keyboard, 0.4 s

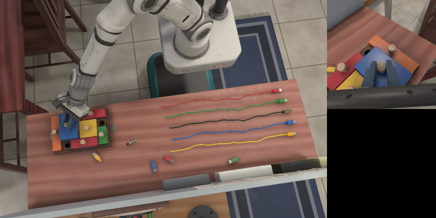R -374 1005 190, -44 69 -58, -80 -1 60, 18. Camera 1099, 0 97 24, 100 0 0

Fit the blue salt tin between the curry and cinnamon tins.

> d1 f2 x17
